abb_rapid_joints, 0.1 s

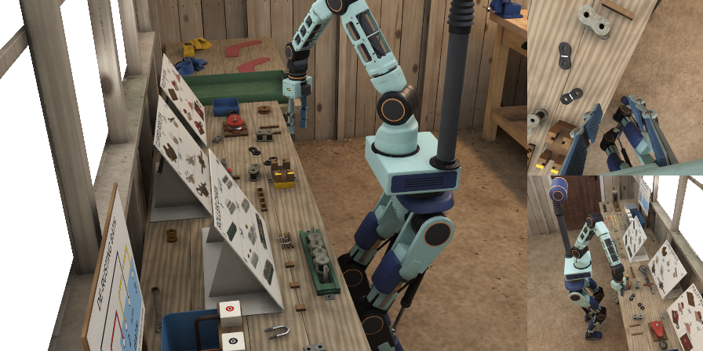R joints 34 27 -25 113 17 44 -19, 287 -363 110, 1 0 -100, -77 -64 -1, 54. Torso joints 376. Base. Camera 598 1735 1007, -8 -88 -46, -99 10 -3
MoveAbsJ [34.1,26.6,-25.1,112.7,16.5,43.8,-18.9], vmax, fine, tool0;
g_MoveTo 54.3;
Set_torso [376.4];
Set_base [0.0,0.0,0.0];

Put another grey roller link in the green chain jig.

MoveAbsJ [34.7,27.4,-24.6,111.4,16.5,44.4,-20.2], vmax, fine, tool0;
Set_base [0.0,0.4,0.0];
